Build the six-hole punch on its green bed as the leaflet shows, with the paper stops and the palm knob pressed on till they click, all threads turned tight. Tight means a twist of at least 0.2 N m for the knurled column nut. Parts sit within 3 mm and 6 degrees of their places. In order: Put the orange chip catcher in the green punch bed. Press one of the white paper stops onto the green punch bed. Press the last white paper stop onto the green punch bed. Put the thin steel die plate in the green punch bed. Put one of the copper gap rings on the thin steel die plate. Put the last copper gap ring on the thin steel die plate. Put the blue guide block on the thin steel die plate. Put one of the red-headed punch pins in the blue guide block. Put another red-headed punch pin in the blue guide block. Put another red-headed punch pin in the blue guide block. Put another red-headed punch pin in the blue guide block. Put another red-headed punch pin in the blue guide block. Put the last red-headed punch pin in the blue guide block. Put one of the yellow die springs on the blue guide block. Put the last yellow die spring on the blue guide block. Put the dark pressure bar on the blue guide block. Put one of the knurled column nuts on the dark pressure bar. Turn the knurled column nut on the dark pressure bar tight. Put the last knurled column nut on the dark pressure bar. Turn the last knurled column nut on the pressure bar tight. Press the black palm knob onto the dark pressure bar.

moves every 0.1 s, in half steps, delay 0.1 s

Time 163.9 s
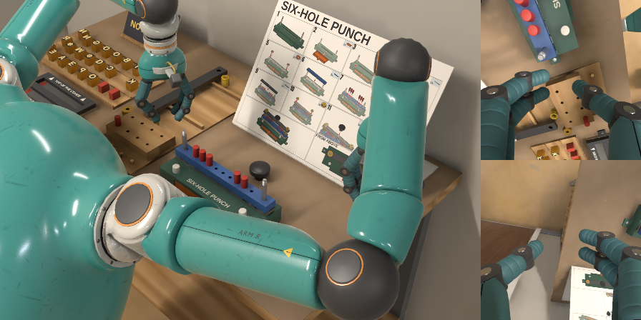C540 R556677439500600499413500550040t500471646i512528646m488528646e536649374 L460695523500600499409500458025t500522646i512479647m488479647e405649577

L416504570502494501500e372504515
L417512569502494501500e366508506
L421528567499494502500e370514494
L434544556499494502500e387514486
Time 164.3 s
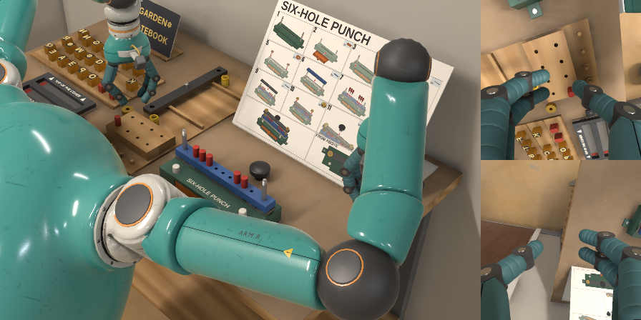C540 R555677439500600499413500550040t500471646i512528646m488528646e536649374 L444696536500600500411500455025t500522646i512479647m488479647e384650578

L456556538
L476556520502498501500
L491542509
L499524502
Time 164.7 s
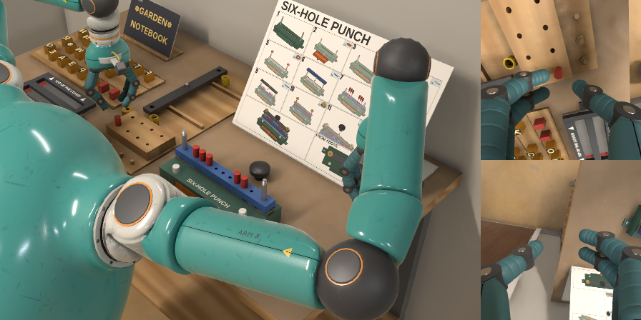C540 R555677439500600499413500550040t500471646i512528646m488528646e536649374 L433707544499600499412499452025t500522646i512479647m488479647e366653576

L500510500
hold
hold
L500510500t500496500i500504500m500505500
